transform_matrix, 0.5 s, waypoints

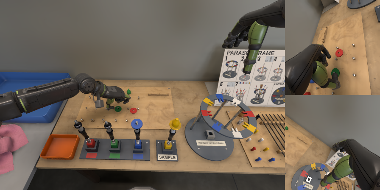R 423 -253 412, 0 0 -100, 100 0 0, 96, tips 15 -12 123, 21 106 124, 4 106 125, -13 107 122, -28 104 102. L 512 116 62, -1 -1 -100, -48 88 0, 30, tips 16 -15 107, 16 -78 108, 6 -43 74, -10 -40 66, -22 -39 59. Base. Head 0 49. Camera 101 -1 618, 66 0 -75, 0 -100 0
right matrix: 0.001 1.000 -0.001 0.423 1.000 -0.001 0.001 -0.253 0.001 -0.001 -1.000 0.412; gripper: 0.096; thumb: 0.015 -0.012 0.123; index: 0.021 0.106 0.124; middle: 0.004 0.106 0.125; ring: -0.013 0.107 0.122; little: -0.028 0.104 0.102
left matrix: -0.879 -0.477 -0.009 0.512 -0.477 0.879 -0.005 0.116 0.011 0.000 -1.000 0.062; gripper: 0.030; thumb: 0.016 -0.015 0.107; index: 0.016 -0.078 0.108; middle: 0.006 -0.043 0.074; ring: -0.010 -0.040 0.066; little: -0.022 -0.039 0.059
base: 0.000 0.000 0.000
head: -0.001 0.850

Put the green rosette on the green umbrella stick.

right matrix: 0.001 1.000 -0.002 0.423 1.000 -0.001 0.000 -0.253 0.000 -0.002 -1.000 0.412
left matrix: -0.879 -0.478 -0.004 0.541 -0.478 0.879 -0.005 0.133 0.006 -0.003 -1.000 0.017; ring: -0.010 -0.041 0.066; little: -0.021 -0.039 0.059
